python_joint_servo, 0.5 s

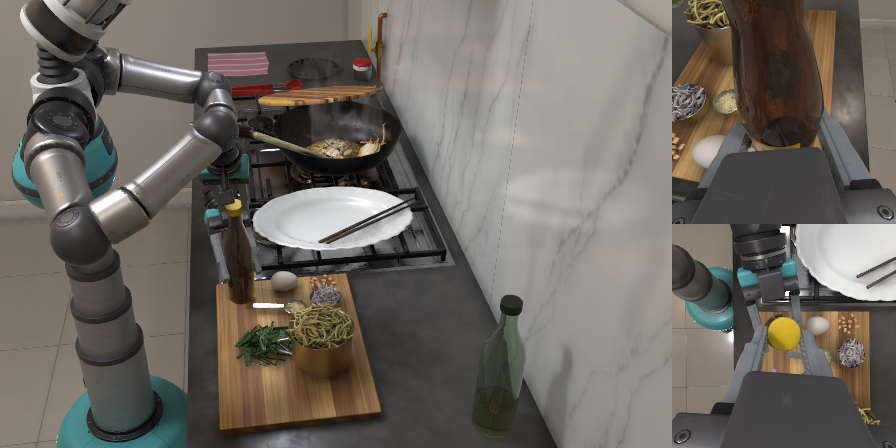R joints 63 78 -44 118 113 -90 -43, 327 -224 245, 6 44 -90, 100 -9 2, 33. L joints 74 13 -104 106 -147 29 -134, 332 -229 91, 19 -81 -56, -97 -23 1, 54. Torso joints 336. Camera 343 -1476 1022, 12 82 -55, 99 -14 0
right.servo_j([1.107, 1.368, -0.771, 2.067, 1.965, -1.569, -0.751])
right.gripper.move(0.033)
left.servo_j([1.285, 0.225, -1.816, 1.849, -2.572, 0.500, -2.344])
left.gripper.move(0.054)
torso.move(0.336)

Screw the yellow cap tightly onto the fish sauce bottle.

right.servo_j([1.102, 1.359, -0.783, 2.069, 1.951, -1.576, -0.744])
right.gripper.move(0.000)
left.servo_j([1.285, 0.223, -1.815, 1.852, -2.578, 0.509, -2.345])
left.gripper.move(0.045)
